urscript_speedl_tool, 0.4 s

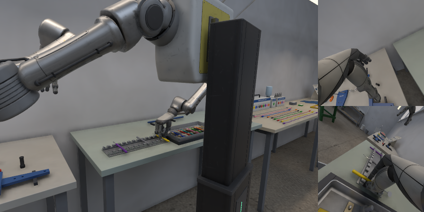R 24 385 1080, -13 99 -10, -80 -16 -57, 0, tips 16 37 134, 18 59 135, 7 48 74, -10 44 65. L -438 87 788, 0 100 0, 77 0 -64, 104, tips 9 10 133, 25 -112 135, 6 -113 135, -11 -113 131. Base. Camera 1261, 0 18 98, 100 -2 0

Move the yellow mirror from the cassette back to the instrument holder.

speedl(in_tool([0.000, 0.004, -0.004, 0.37, 0.00, 0.00]), a=5) # right
rq_move(255) # right
set_thumb([0.000, 0.000, 0.000]) # right
set_index([0.000, 0.000, 0.000]) # right
set_middle([0.000, 0.000, 0.000]) # right
set_ring([0.000, 0.000, 0.000]) # right
speedl(in_tool([0.000, 0.000, 0.000, 0.00, 0.00, 0.00]), a=5) # left
rq_move(0) # left
set_thumb([0.000, 0.000, 0.000]) # left
set_index([0.000, 0.000, 0.000]) # left
set_middle([0.000, 0.000, 0.000]) # left
set_ring([0.000, 0.000, 0.000]) # left
set_base([0.000, 0.000, 0.000])
